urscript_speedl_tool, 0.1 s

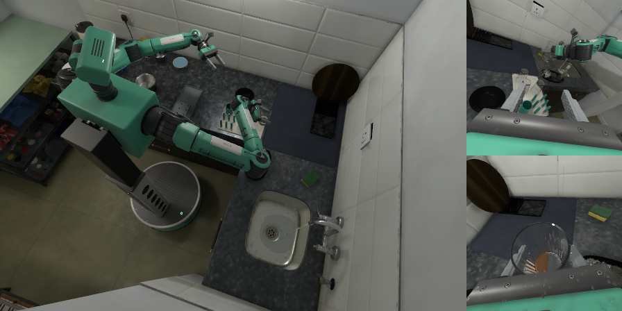R 238 1134 781, 82 57 5, 5 0 -100, 67. L -46 1047 1069, 65 34 -67, -61 -30 -74, 69. Base. Camera 2223, 3 91 42, 100 -4 0

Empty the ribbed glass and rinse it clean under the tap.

speedl(in_tool([0.000, 0.000, 0.000, 0.00, 0.00, 0.00]), a=5) # right
rq_move(122) # right
speedl(in_tool([0.000, 0.000, 0.000, 0.00, 0.00, 0.00]), a=5) # left
rq_move(96) # left
set_base([0.024, -0.110, -0.59])
